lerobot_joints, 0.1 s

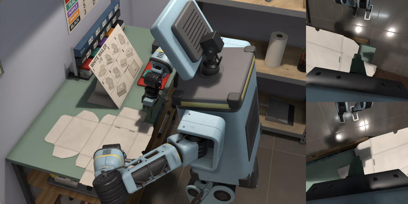R joints 101 45 -121 120 -106 49 -103, 352 -151 56, -1 26 -97, -1 97 26, 0. L joints 101 58 -120 122 -105 50 -113, 347 226 56, 1 -25 -97, -1 97 -25, 0. Torso joints 490. Base. Camera -147 1141 1447, 26 -69 -68, -94 -35 1
{"right_j1.pos": 101.4, "right_j2.pos": 44.5, "right_j3.pos": -120.7, "right_j4.pos": 119.8, "right_j5.pos": -105.6, "right_j6.pos": 48.5, "right_j7.pos": -102.5, "right_grip.pos": 0, "left_j1.pos": 100.8, "left_j2.pos": 57.9, "left_j3.pos": -120.4, "left_j4.pos": 121.8, "left_j5.pos": -104.6, "left_j6.pos": 49.7, "left_j7.pos": -113.3, "left_grip.pos": 0, "t1.pos": 489.8, "forward.pos": 0.0, "left.pos": 0.0, "turn_left.pos": 0.0}

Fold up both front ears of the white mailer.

{"right_j1.pos": 98.4, "right_j2.pos": 45.5, "right_j3.pos": -122.0, "right_j4.pos": 117.4, "right_j5.pos": -107.9, "right_j6.pos": 46.0, "right_j7.pos": -104.6, "right_grip.pos": 0, "left_j1.pos": 98.2, "left_j2.pos": 57.8, "left_j3.pos": -122.3, "left_j4.pos": 118.6, "left_j5.pos": -106.2, "left_j6.pos": 46.2, "left_j7.pos": -115.5, "left_grip.pos": 0, "t1.pos": 489.7, "forward.pos": 0.0, "left.pos": 0.0, "turn_left.pos": 0.0}
